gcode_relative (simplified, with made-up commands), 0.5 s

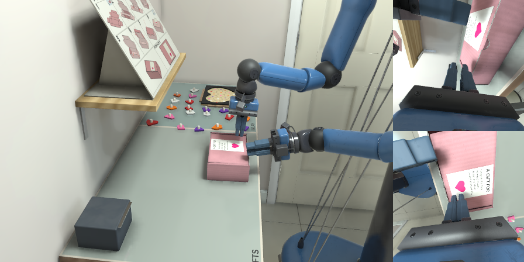R 471 -46 110, 7 2 -100, 100 -2 7, 5. L 440 54 100, 98 5 -18, -18 0 -98, 14. Base. Camera 555 1086 704, 5 -88 -47, -100 -6 1

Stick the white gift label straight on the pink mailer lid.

T1 G91 G1 X6.9 Y-93.5 Z28.9 A6.4 B-7.9 C0.8 S60.3
T2 G91 G1 X0.1 Y14.4 Z32.0 A0.0 B0.0 C0.0 S60.2
